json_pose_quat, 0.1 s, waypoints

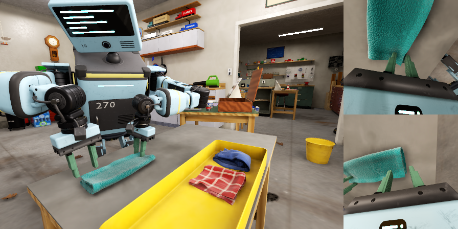R 525 -172 66, -6 11 -99, 38 -92 -12, 45. L 405 28 25, -14 -8 -99, -86 -48 16, 23. Base. Camera 1040 -161 302, -86 47 -18, 48 87 -2
{"right": {"position": [0.525, -0.172, 0.066], "rotation": [0.059, -0.979, -0.196, 0.018], "gripper": 0.045}, "left": {"position": [0.405, 0.028, 0.025], "rotation": [0.071, 0.860, -0.504, -0.039], "gripper": 0.023}, "base": [0.000, 0.000, 0.000]}

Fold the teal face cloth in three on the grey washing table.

{"right": {"position": [0.524, -0.171, 0.066]}, "left": {"position": [0.409, 0.031, 0.023], "rotation": [0.090, 0.858, -0.503, -0.049], "gripper": 0.015}, "base": [-0.001, 0.000, 0.000]}
